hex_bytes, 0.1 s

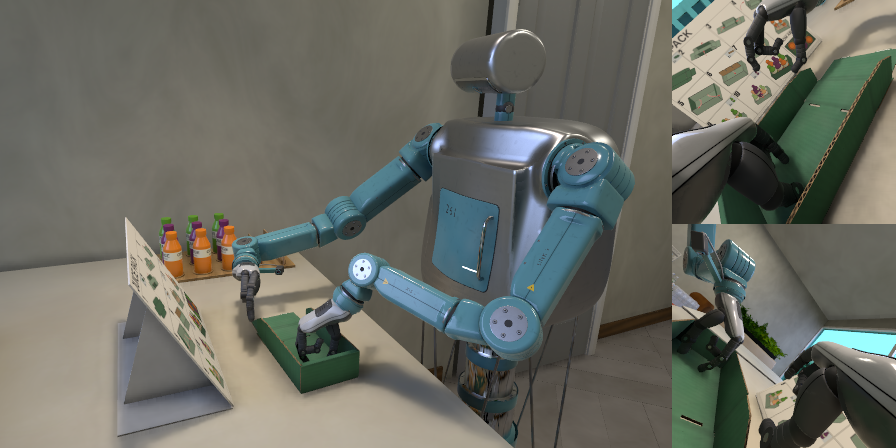R -178 474 953, 10 71 -70, 10 -71 -70, 41, tips 15 8 118, 15 86 119, 6 44 74. L -27 540 879, 2 100 2, 99 -2 13, 18, tips 15 -24 124, 15 -71 125, 6 -43 74. Base. Camera 1408, 1 27 96, 100 -2 0

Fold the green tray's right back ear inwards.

7F97FC8028008008008FD800800800800800800800800800800800800800800800D1A800800800800800800800800800800800800
